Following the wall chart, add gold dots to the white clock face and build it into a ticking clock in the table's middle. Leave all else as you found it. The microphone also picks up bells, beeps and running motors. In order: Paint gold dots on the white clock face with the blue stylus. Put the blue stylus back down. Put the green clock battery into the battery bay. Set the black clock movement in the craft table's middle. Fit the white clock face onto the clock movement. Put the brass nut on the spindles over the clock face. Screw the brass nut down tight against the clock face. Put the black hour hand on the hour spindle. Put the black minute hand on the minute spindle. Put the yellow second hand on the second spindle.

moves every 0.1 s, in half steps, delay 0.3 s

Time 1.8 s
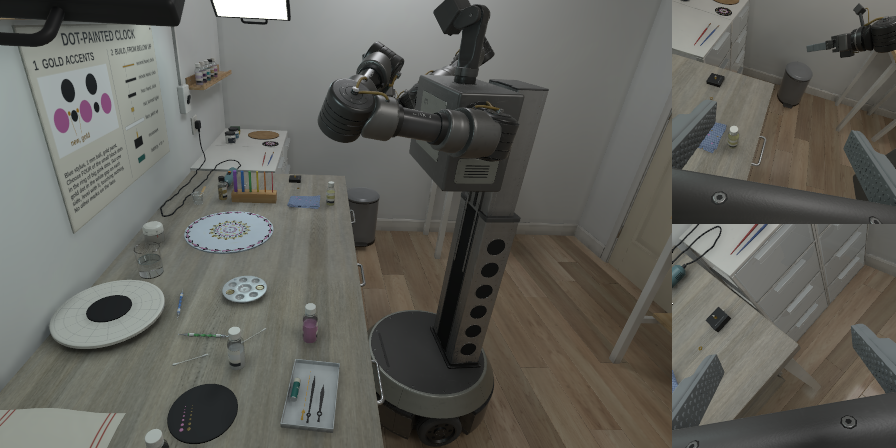C528 R547602702432564536557515581110e644518677 L528552573494544590600496509110e507538457

R500454500e500454500 L502454499e500454500
R500456500e500456500 L500456500e500454500
R500458500e500458500 L500458500e500458500
R500460500e501462502 L499460498e500462500
R499462498e503464503 L499462498e499462498
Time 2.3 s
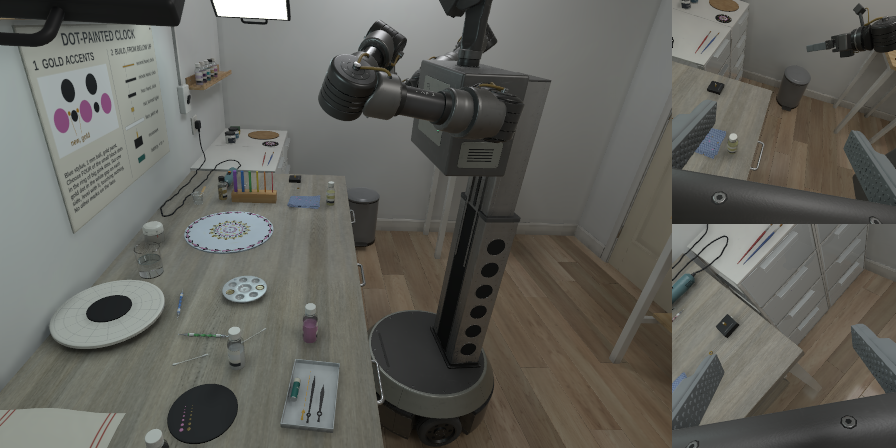C528 R547591702432564536557515581110e644507677 L528541573494544590600496509110e507527457

R500470497e502472506 L500470500e497468500
R500480500e501484504 L500480500
Re501492502
L500498500
hold
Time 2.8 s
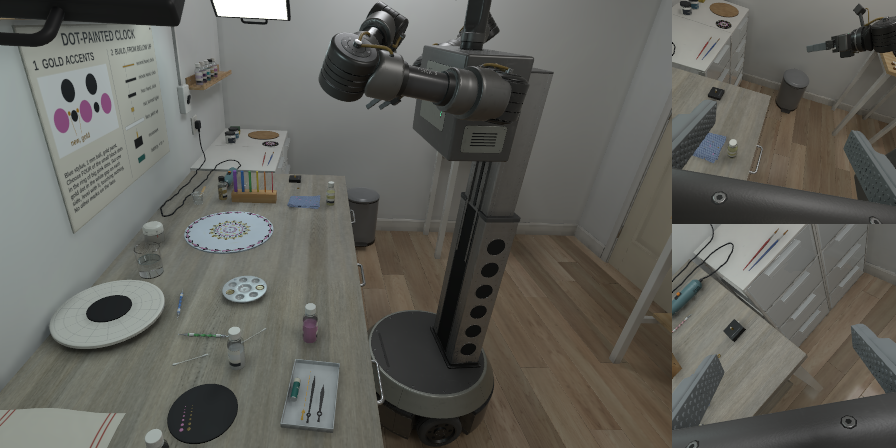C528 R547582701432564536557515581110e644498678 L528532573494544590600496508110e507517456

hold
R479512484497492500500 L474508485495492497500
R454528466493484498500 L445518470491484492500
R427542449491474495500 L416528455484474487500
R411548439488468495500 L402538444482470484500
R403548427488466495500 L404542424482466484500
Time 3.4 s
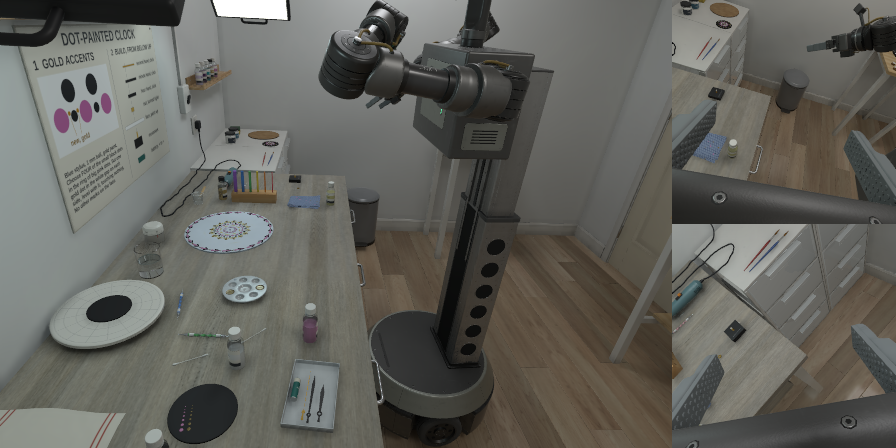C528 R546582701432564535556515582110e644497679 L527532572493545589599495510110e507516456

R407542421491466495500 L416548411483464486500
R409534414493464495500 L429548401483464488500
R410528413493464498500 L435550398484464490500
R412522409495464497500 L439550395484462490500
R415516409496466498500 L442552395485462489500
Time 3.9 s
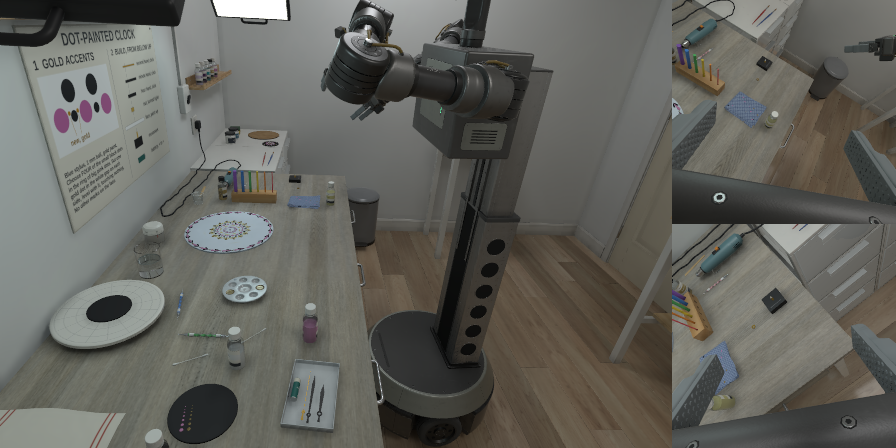C528 R525593685429569510534521592110e622506696 L505541556478559578592486536110e512517444

R416510404499464498500 L446552394487462490500
R420502403500464500500 L451552393488462492500e533508452
R422494399500464500500 L454552388488462495500e537502451
R426490398501466502500 L456550386488462495500e540492451
R432486395504466502500 L460550388489460496500e538496455
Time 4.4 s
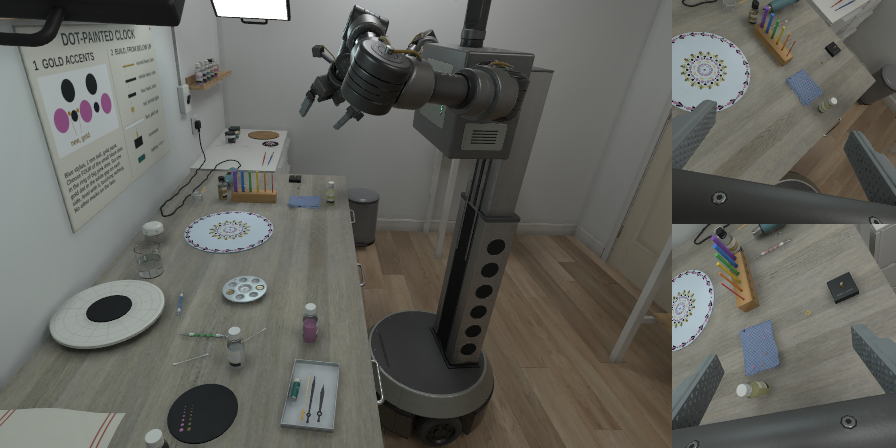C528 R503599663431571486505524597110e595517706 L490554531462570560574485565110e520519430

R435482396505468503500 L461550387490460498500e537506459
R441474393505468503500 L466550386490460498500e536506462
R444468391507468505500 L467550385492460499500e539498463
R450464389509468505500 L470550382493460501500
R455460389511470507500 L476550383493460504500
